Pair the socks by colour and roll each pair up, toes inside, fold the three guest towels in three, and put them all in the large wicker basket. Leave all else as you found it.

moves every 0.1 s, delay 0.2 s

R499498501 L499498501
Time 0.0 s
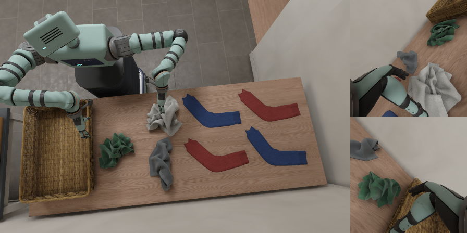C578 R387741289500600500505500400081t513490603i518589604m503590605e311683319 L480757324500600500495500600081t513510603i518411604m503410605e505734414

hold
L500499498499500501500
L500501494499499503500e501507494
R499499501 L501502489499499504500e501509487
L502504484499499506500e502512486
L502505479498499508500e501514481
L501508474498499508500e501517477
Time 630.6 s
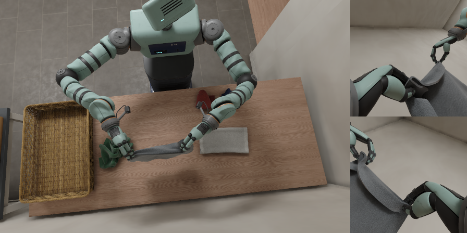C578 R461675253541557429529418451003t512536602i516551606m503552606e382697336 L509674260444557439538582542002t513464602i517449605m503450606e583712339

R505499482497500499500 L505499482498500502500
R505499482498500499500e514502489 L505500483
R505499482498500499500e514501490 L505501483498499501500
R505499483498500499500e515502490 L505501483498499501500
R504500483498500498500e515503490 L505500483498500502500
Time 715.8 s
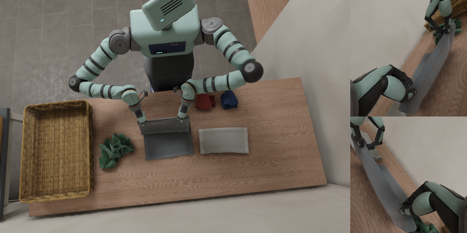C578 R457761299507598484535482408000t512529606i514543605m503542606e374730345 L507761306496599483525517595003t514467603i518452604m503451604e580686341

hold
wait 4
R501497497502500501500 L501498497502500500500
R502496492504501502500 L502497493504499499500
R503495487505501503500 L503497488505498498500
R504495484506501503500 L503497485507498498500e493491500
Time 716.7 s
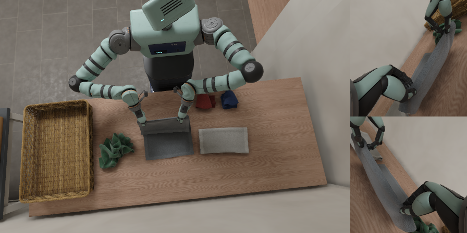C578 R457761298506599486535485408000t512529606i514543605m503542606e375729344 L507761304496599486525515596003t514467603i518452604m503451604e580685341

R503495483507502503500 L503497484508498499500e493492500
R503496483507502502500 L504497484507498499500e492494499
R503497483506502502500 L504497484506498498500e493497498
R504496484505502502500 L503496483505498498500e494500497
R503498484504501502500 L503499484505498499500e493502496
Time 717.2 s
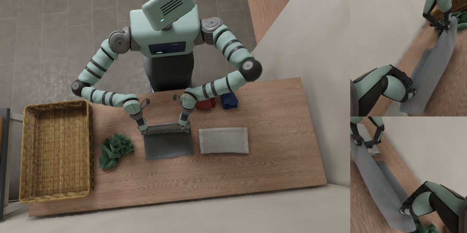C578 R459759289501600498532498405000t512529606i514542605m503541606e382726336 L509760296499600499522501598003t514467603i518452604m503451604e576681341

R503499484503501501500 L503499485505498499500
R503500484502502501500 L503500485504498499500
R502501483502502501500 L503501484503498499500
R502503484 L503503484503498500500
R503504484501502500500 L503505484502498500500
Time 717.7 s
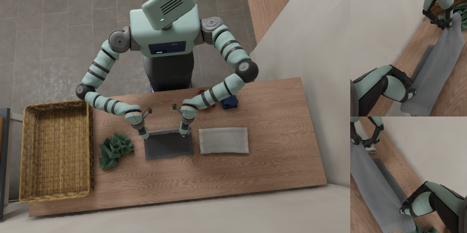C578 R461759280498600506529506405000t512529606i514542605m503541606e389726331 L510760287501600508518492598003t514467603i518453604m503451604e572682339

R503505484501502501500 L503506485502498499500
R502506485501502501500 L503506486502498499500
R502506486 L503506486502498500500
R502506485501501500500 L503506486503498500500
R502506486502502501500 L503506486503498499500
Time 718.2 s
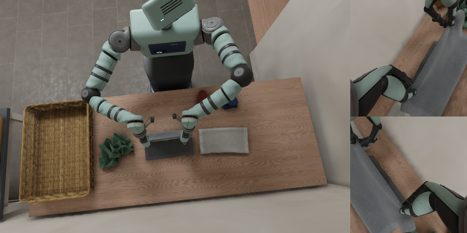C578 R462763270497600509526510404000t512529606i514542605m503541606e395728328 L511764278502599514514486598003t514467603i518453604m503451604e568688336

R502507486 L503508486502498499500
R502508486501502500500 L503509487502498500500
R502509487502502500500 L503509488503498500500
R502509487 L502509487502498499500
R502510487501501501500 L503511487502498499500
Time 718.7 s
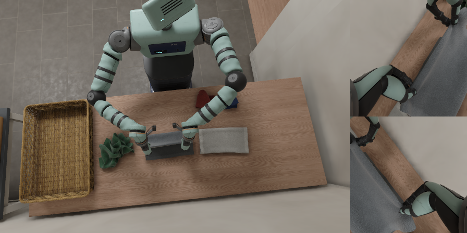C578 R463768262497599513523514404000t512529606i514542605m503541606e402729325 L512769269501598520510480597003t514467603i518453604m503451604e564695333

R502510488501502501500 L503511489502498500500
R502511489501501501500 L502511490502498500500
R501511490501501500500 L502512490502498500500
R501511491501501500500 L502512491502498500500
R501512491501501501500 L501512492502498499500
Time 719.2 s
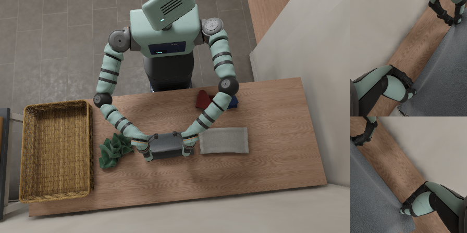C578 R464775255496599517521517404000t512529606i514542605m503541606e409731323 L513776262501597525507475597003t514467603i518453604m503451604e557704330

R501513492501501501500 L501513493501498499500
R501513493501501500500 L502513494501498500500
R501513494501501500500 L502513494
R501511496 L501510496500499500500t501487495
R501507498 L501507499
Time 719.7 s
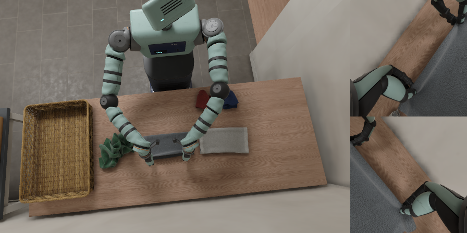C578 R465783249496598520519520404000t512529606i514542605m503541606e417734322 L514784257500596529503471596003t514467603i518453604m503451604e549714330

R500503500 L501503501
Lm501504499
L501498503500500500500
hold
R500498501
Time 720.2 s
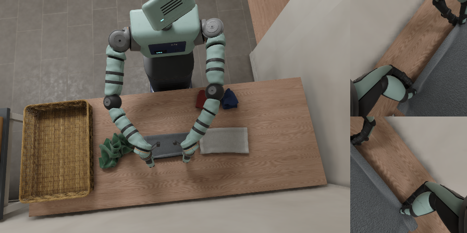C578 R465787248496598520519520404000t512529606i514542605m503541606e418734322 L514787256500596529502471596003t514467603i518453604m504451604e547717330

Rt502518493i502491496m501496497 L500498501
R500499501t501511497i503497499m500500499 L500498501498500500500
R500499501t500501498i503508501m500508499 L500498500497500500500t500491497i499505498m500502499
R501499501t500506498i502504500m500503499 L500498500496500500500t499500499i499499500m500499500
R501499500499500499500t499501498i502510499m500509499 L500498500495500500500t499505501i500495501m500497501
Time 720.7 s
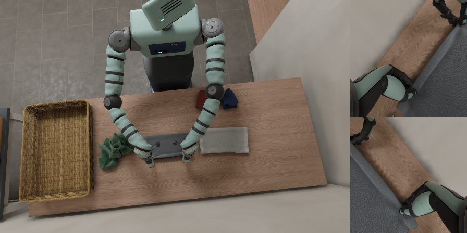C578 R465787248496598520519520404002t513528606i517542605m503543605e419734322 L514787255500596527502473596003t514468603i518453604m504451604e547717330

R501499500498500499500t500504498i501506498m500502500 L500498499494500500500t499507501i500495501m500496501
R501498500497500500500t500497499i502514498m500506501 L501498499493500500500t499509501i500493501m499494501
R501498500496500500500t500498500i500506499m500502501 L501498499493500500500i500496500m500497500e503494499
R500498500494500499500t500492501i500506501m500507501 L500497498492500500500t500506500i500495500m500495500
R500498499491500498500t500494501i499500501m500504500 L500497498490500500500t500501500i500498500m500498500
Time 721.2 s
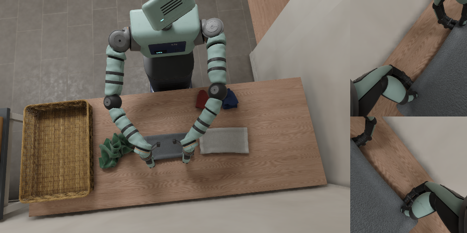C578 R465787247496599516519516403011t513529604i519555604m503551605e418735322 L514787253501599516502484599018t513476604i518446605m503445605e550713329

R500497499489500498500t500491501i499504501m500508500 L500497499489500501500t500504500i500495500m500495500
R501497500489500498500t500497500i499500500m500502499 L500497500490500501500t500502500i500498500m500498500
R500495501491500498500t500493500i500506500m500506500 L500494501491500500500t500505500i500495500m500495500
R500491501492500498500t500499500i500501500m500501500 L500491503492500500500t500502500i500498500m500498500
R500483501494500498500t500494500i500506500m500506500 L501483503494500500500t500505500i500495500m500495500
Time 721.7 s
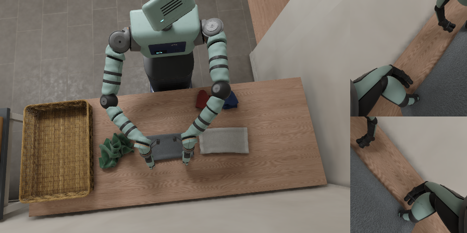C578 R465786245500600498519498402024t513521605i518558605m503558605e411739325 L513786251500600497502503600027t513480604i518441605m504441605e553708330

R501476501495500499500t500499500i500501500m500501500 L501477503495500500500t500502500i500498500m500498500
R501475501495500500500t500494500i500506500m500506500 L500475503495500500500t500505500i500496500m500496500
R500478502496500499500t500499500i500501500m500501500 L501479504496500500500t500502500i500498500m500498500e503486502
R500486503497500499500t500495500i500505500m500505500 L501487505497500501500t500504500i500496500m500496500
R500494505498500500500t500499500i500501500m500501500 L500494506t500502500i500498500m500498500
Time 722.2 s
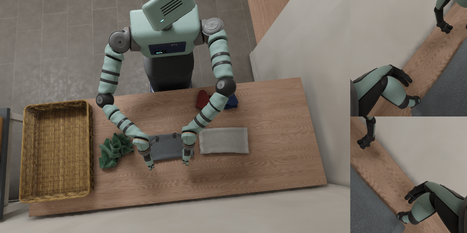C578 R466776245502599487519487403036t512516605i518564605m503564605e406736326 L514776252500599487502513599037t512485604i518436605m503436605e557699331

R500498509498499500500t500496500i500504500m500504500 L500499509498501500500t500503500i500497500m500497500
R499499513498499500500t500498500i500501500m500501500e490501504 L500499513
R499499518498498499500t500496500i500503500m500503500 L499499518498501500500t500503500i500498500m500498500
R498499522t500498500i500501500 L498499521498502500500i500498500m500498500
R498499526499497500500t500497500i500502500m500502500 L499499524499502500500
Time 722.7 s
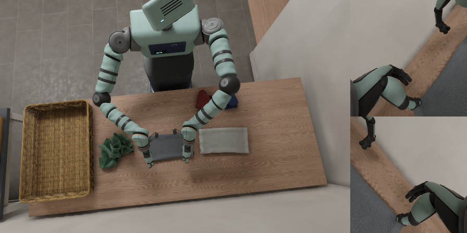C578 R465775250504599483521483404042t512512605i518567605m503567605e401737328 L513775257499598483504517598044t512489604i518432605m503432605e561696332

R499499529499496500500i500502500m500502500 L499499528500502500500t500502500e511494504
R498499532500497500500 L499500531500503500500i500499500e510493504
R497500535500496500500 L499500533499503500500m500499500e511495504
R497501538500496500500i500501500 L498501536499503500500
R498501539500496500500 L498501536500503500500
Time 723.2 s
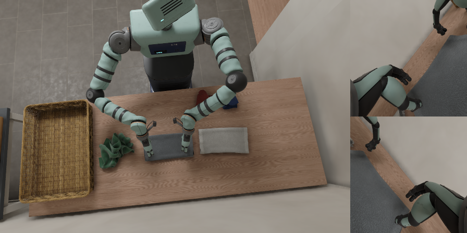C578 R464775266505598482526481405047t512509605i518569605m503569605e391739335 L512775272499598480508520598047t512491604i518431605m503431605e567693334

R498501533500496500500 L499501530
R498500524 L499500523501501500500
R499500513501499500500 L500500513
L500500504500501500500
hold
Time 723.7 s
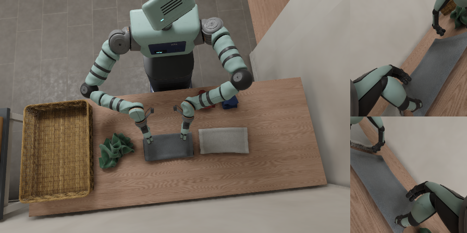C578 R462776281506598481531480407048t512509605i518570605m503569605e383741341 L511776286498598480512520597048t512491604i518431605m503430605e572693335

R501498501
Rt501498500i500501500m500502500 Lt501501500i500498500m500499500
R501501501 L501501501501500500500
R501506499501500500500t500497500i500503500m500503500 L501506500t500502500i500498500m500498500e496502498
R501510499i500502500 L501510499502500500500t500502500i500498500m500498500
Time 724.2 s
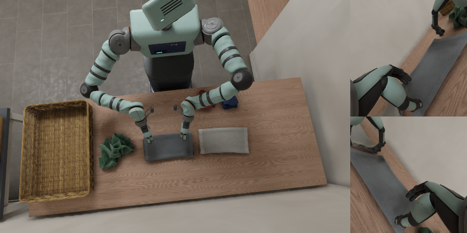C578 R462776281506598482531481407050t513508605i518570605m503571605e384741341 L511777286498598481512519597049t513492604i518429605m503430605e572693335

R501513499501499501500 L501512498t500502500
R501513499 L501513499
R501512500 L501512501t500501500i500501500
R500512501498500499500t500504500i500497500m500498500 L501512502499500500500t500499500i500501500
R500511502497500499500t500501500i500498500e500507505 L500512502497500501500t500498500i500502500m500502500
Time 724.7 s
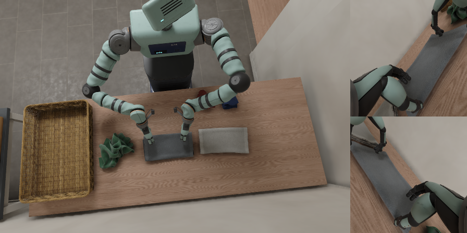C578 R463784280506599484532483407053t512506605i518572605m503572605e385744341 L511784285498598483512517598053t513493604i518428605m503428605e571698334

R500510502497500499500t500502500e500506504 L500510502496500501500t500495500i500503500
R500508502497500499500t500507500i500495500m500497500 L501508502496500500500t500498500i500502500m500502500
R500505502497500499500t500499500i500500499m501500500 L501505501t500497500i500502500
R501501501t500504500i500496500m500498500 L500501500499500501500t500492500i500505500m500503500
R501500500t500501500i500498500m500498500 L500500500t499500500i500501500m500501500
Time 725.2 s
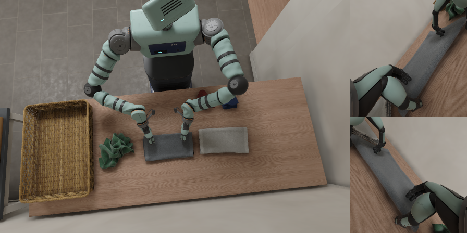C578 R463790280508597478532477408045t513511605i518568605m503570605e385748344 L512790285497597478512522597048t513490604i518431605m503430605e571705333

R501499499t500503499m500499499 L500499499499500500500t500495500i500504500m500503500
R501499498t501508499i500495500m500497500 L500499498t500499500
R501499498499500500500t500503500m500495500 L500499498t500496500i500505500m500505500
R501498498498500500500t500503500 L500499499499500500500m500505500
R501498499498500499500t500503500i500496500m500495500 L500498499498500500500t500496500i500505500m500505500
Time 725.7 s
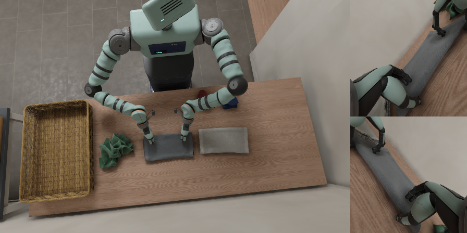C578 R463790279508597478532476408036t513516604i518563605m503566605e385749344 L511790284497597477512524596038t513485605i518436605m503434605e571706333

R501499499497500499500m500495500 L500498499496500501500t500499500i500501500m500503500
R501499499495500498500t500505499i500496499m500498499 L500499499495500501500t500494499i500505499m500502499
R501498499494500498500t501511498i500492498m500496499 L500499499494500501500t501487497i499508498m500504499e499507500
R501498500493500498500t501516496i500490497m500495498 L500499499493500501500t501483496i499511498m500506499
R501499500493500498500 L500499500493500501500
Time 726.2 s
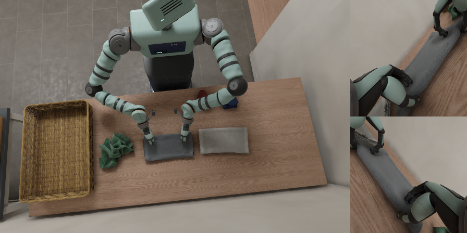C578 R464790278510595471531469410025t513521604i518557604m503561605e385751346 L511790282496595469512531594026t513479604i518442605m503439605e571708333

R501499500494500498500t500510497i500494499m500496499 L500499500494500501500t501491498i500507499m500505499
R501499500496500498500i499495500m500497500 L501499500495500501500t500494499i500506499m500504499
R501499501496500499500m500497500 L501499501496500501500i500506498m500504499
R500499501496500499500t500505499i500494499m500497500 L500499501496500500500t500494498i500507498m500504499
R500499501497500499500t500506499i500494498m500497500 L500500501496500500500t500493498m500504500
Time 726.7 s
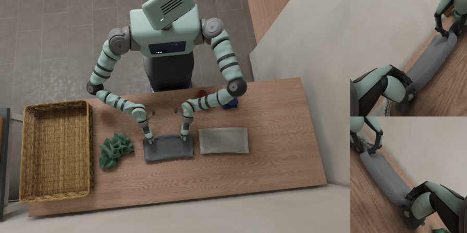C578 R464790277514591461530459414007t514533601i517551604m503555603e385754349 L511790282494591460511541591007t514467602i517449604m503446604e573713334

R500500500497500499500i500493498m500497500 L500499500496500501500i500507498
R500500500497500499500t501507498m500497500 L500499500497500501500i500508498
R500499501497501499500i500492498 L501500501497500500500t500493498m500504499
R500499501t501508498m500497500 Lt500492498
R500500500498500500500m500497499 L500499501498500500500t500492497i500509497m500504499
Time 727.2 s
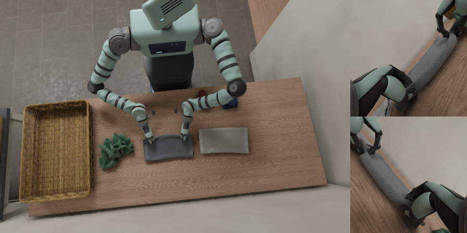C578 R464790277515588456529453416005t514533602i518550604m503552604e385757352 L511790281494588454511547588005t515467602i518450605m503448604e573716334

Rt500509497i499492497m500496499 Lt500491497m500504499
Rt500509497i499491497 Li499510497
Rm500496499
Lm501504499
Ri500490497 Li500510496m501505498
Lt500490496
Rt501510496m501496498
Rm501495498
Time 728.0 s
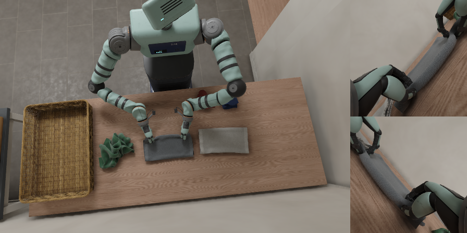C578 R464790277515588454529452417004t514533603i519549605m504551605e385757352 L511790281494588452511548587004t515467602i518450605m504449605e573717335

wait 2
R500496501499500499500 L500497500
R500493500 L501493500499500501500e499496499
R500489499498500500500 L501488499498500501500e500493499
R501485499497500499500t500511496e498494496 L501485499497500500500e501494500
R500484500497500499500 L501484499497500500500e501493500
R500484500497500499500 L501484499497500501500
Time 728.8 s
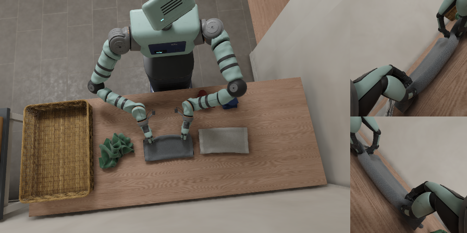C578 R464787276516586452528450418004t514533603i519549605m504551605e384756351 L511787281494587451511550586004t515466602i518450605m504449605e574714335

R501483499497500499500i498490496 L501484498497500501500
R501482498497500499500 L501483498496500500500
R500482497497500499500 L502483498496500500500
R500482497496500499500 L502482498496500501500
R501481498496500499500 L502480497496500501500e502491501
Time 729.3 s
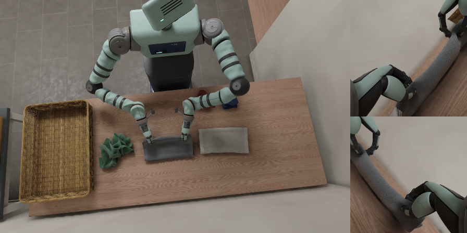C578 R464779275518583448527445421004t513533603i517549605m504550605e383754350 L511779279493583445510555583004t515466602i519450605m504449605e576710335

R502479497495500498500 L503480497495500501500e502489501
R503479496495499498500 L505479496495500501500
R505479496495499498500 L505478496495500500500
R506478496495499498500 L505479496495500500500
R506478496495499499500e503494492 L507479496494499501500
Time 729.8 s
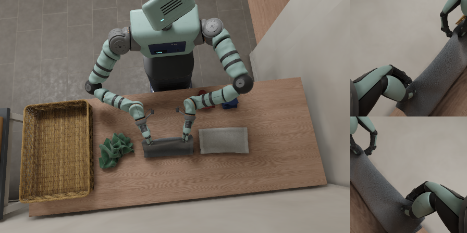C578 R465768272521578441526438426004t513533603i517549605m504550604e383752349 L513768276492579439509562578004t515466602i519450605m504449605e579705337

R506480496495499499500e503494492 L507480496495500501500t499491497
R507482497496499499500 L507482496496500501500
R507485498497499499500 L508485497496500500500e504491503
R509486498497499499500 L510487497497500500500
R513487498498498499500 L513488498
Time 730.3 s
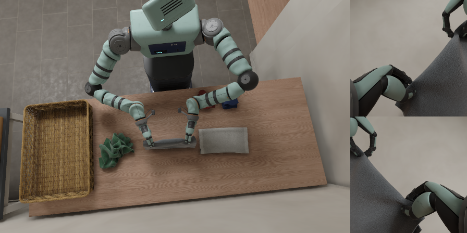C578 R469758269524573436525431432004t513533603i517549605m504550604e385750345 L517758274491573432508569572004t515466602i519449605m504449605e583701339

R518489499499498499500 L518489498499499500500
R523489500499497500500 L524489498498499500500
R527489500498497500500e519499486 L528490499e517491513
R530490500498497499500e522499486 L530491500499499500500e517490514
R531491501499497499500 L532491500499499500500e518493516
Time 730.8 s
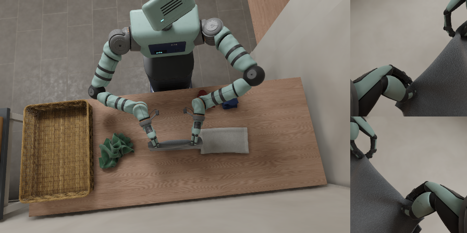C578 R478752268528571435527429435004t513534603i517549605m504550604e393750339 L527752272492571430508571570004t515466602i519449605m504449605e590696345

R531492501499497500500 L533493500499499500500e517494516
R532494501499497500500 L532494500499498500500e515496515
R530496502500497500500 L530495501e516498516
R528497502500497500500 L529497502499499500500e514499515
R527498502500497500500 L528499502500498500500e514502515
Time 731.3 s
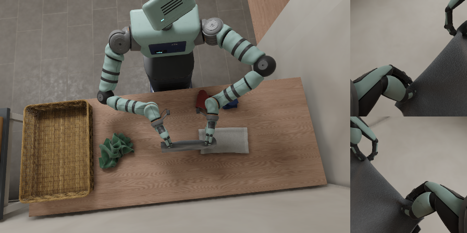C578 R496749268532569435530428438004t514534603i517549605m504550604e406751333 L544749271493570428506572569004t515466602i519449605m504449605e600692354

R527497503500497499500 L527498502500498500500e515507516
R526498503500497499500 L527498503e513505516
R526499502500497500500 L527498502499498500500
R526497503499497500500 L527498502
R526500503500497500500 L526500503500498500500
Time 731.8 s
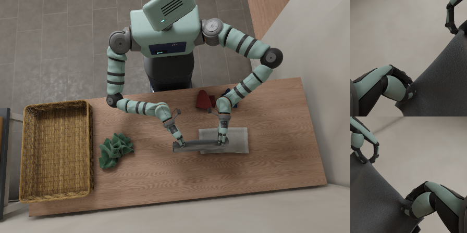C578 R512748269535569437533428439003t514534603i517549605m504550604e419750329 L561749272495569428504572569004t515466602i519449605m504449605e608694364

R526499502500497500500 L526500502500497500500
R526500502500497500500 L527500502500497500500e505500509
R527500503500497500500 L527500502500498500500e505500509
R526500504499497499500 L526500502500498500500e505500509
R526501504499497499500 L527502503500497500500e505504508
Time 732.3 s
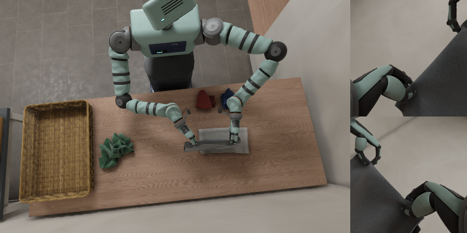C578 R528749269538569439537428441003t514534603i517549605m504550604e432749328 L576750273498569428501572569004t515466602i519450605m504449605e612694371

R527502504500497500500 L527502502500497499500e507507510
R527503504500497500500 L527503502500497499500
R526502504500497500500e522492500 L526503503500497500500
R520503503500497500500 L520502502500497500500
R513501503 L514501501
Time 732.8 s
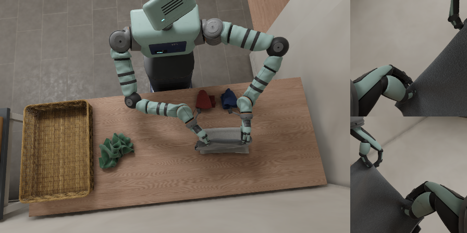C578 R544751271542569441540428444003t514534603i517549605m504550604e445747328 L592752274502570428498572570004t515466602i519450605m504449605e616696377

R506499502 L507500501
hold
hold
hold
hold
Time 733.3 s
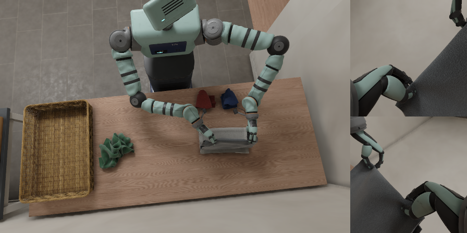C578 R549753272543569442541428445003t514534603i517549605m504550604e448746329 L598753274503570428496572570004t515466602i519450605m504449605e616697378

hold
R498498501 L498497501
L497497501
R498498501
hold
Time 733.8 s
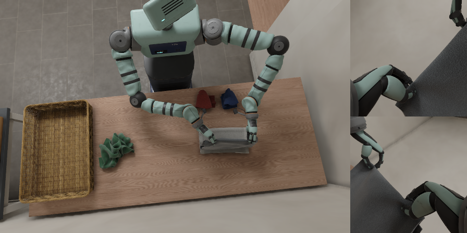C578 R549753272543569442541428445003t514534603i517549605m504550604e448746329 L598753274503570428496572570004t515466602i519450605m504449605e616697378

hold
hold
hold
hold
R498498501
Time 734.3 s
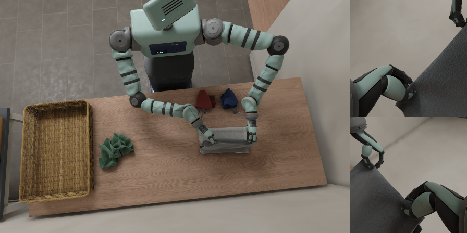C578 R549753272543569442541428445003t514534603i517549605m504550604e448746329 L597753274503570428496572570004t515466602i519450605m504449605e616697378

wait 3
R499498500 L499498500
R499498495 L499498495499500500500
R499497489499500499500 L499497489498500500500
R498497484498501499500 L499497483498500500500
R498498481499502499500 L499497481498500500500
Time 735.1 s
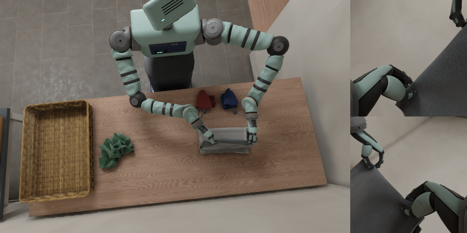C578 R549752270543569442541428445003t514534603i517549605m504550604e449745328 L597753272503569428496572569004t515466602i519450605m504449605e616698376

R499498485499502499500 L499497485498500499500e496512488
R499498491499501499500 L499497490e498511493
R498500498 L499500497499499500500e499509496
R498503503 L499504503
R498508506 L498508506500500500500
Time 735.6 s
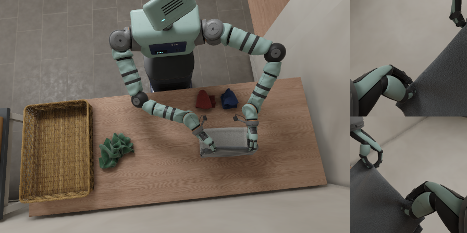C578 R549752261543567440539426445003t514534603i517549605m504550604e451743328 L598753263504567426497574567004t515466602i519450605m504449605e614702372

R498511508501500501500 L498510508501500500500
R499511510502500502500 L499510510502500500500
R499509512503501502500e499504501 L499508512503500500500
R498507515504501502500e499503501 L498507514504500500500
R498506517504501503500e500505502 L498506516505500500500
